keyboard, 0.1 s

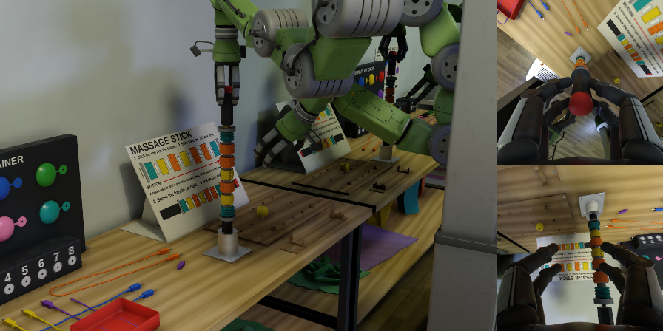R 63 406 1490, -47 79 41, -66 0 -75, 62, tips 18 -40 147, 18 39 147, -18 39 147, -18 -39 147. L -55 264 1523, 0 100 0, -14 0 99, 21, tips 18 18 147, 18 -19 146, -18 -19 146, -18 19 146. Base. Camera 1414, 0 28 96, 100 0 0

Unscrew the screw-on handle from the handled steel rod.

L> e12
